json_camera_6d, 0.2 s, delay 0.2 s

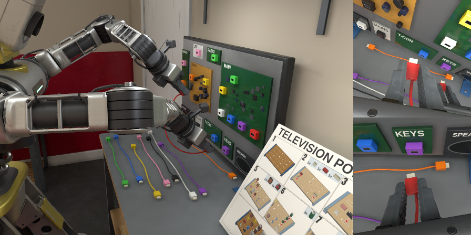R 97 99 942, 56 53 64, 59 29 -75, 17. L 20 -91 962, 55 53 65, 60 29 -75, 17. Base. Camera 524, 1 -94 -35
{"right": {"position": [0.097, 0.099, 0.942], "rotation": [0.584, -0.799, 0.146, 0.588, 0.292, -0.754], "gripper": 0.017}, "left": {"position": [0.020, -0.091, 0.962], "rotation": [0.581, -0.799, 0.152, 0.596, 0.291, -0.748], "gripper": 0.017}, "base": [0.000, 0.000, 0.000]}

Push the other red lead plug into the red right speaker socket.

{"right": {"position": [0.098, 0.098, 0.941], "rotation": [0.584, -0.799, 0.146, 0.587, 0.291, -0.755], "gripper": 0.000}, "left": {"position": [0.019, -0.092, 0.961], "rotation": [0.579, -0.801, 0.148, 0.591, 0.288, -0.754], "gripper": 0.000}, "base": [0.000, 0.000, -0.201]}
